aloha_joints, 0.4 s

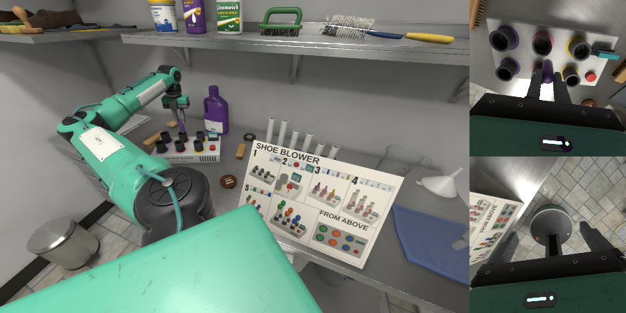R joints 110 25 -92 106 -70 92 -99, 499 -38 288, 0 0 -100, 0 -100 0, 110. L joints 93 120 -82 81 87 -100 24, 158 855 198, 1 0 -100, 90 -44 1, 20. Torso joints 690. Base. Head 65 40. Camera 89 80 590, 32 69 -65, 91 -42 0
[1.622, 2.097, -1.430, 1.412, 1.522, -1.745, 0.421, 0.18, 1.926, 0.440, -1.598, 1.845, -1.228, 1.604, -1.735, 1.00, 0.690, 0.000, 0.000, 0.000, 1.133, 0.703]

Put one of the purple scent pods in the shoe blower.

[1.601, 2.106, -1.426, 1.170, 1.483, -1.720, 0.206, 0.00, 1.925, 0.441, -1.599, 1.845, -1.229, 1.603, -1.736, 1.00, 0.691, 0.000, 0.000, 0.000, 1.132, 0.703]
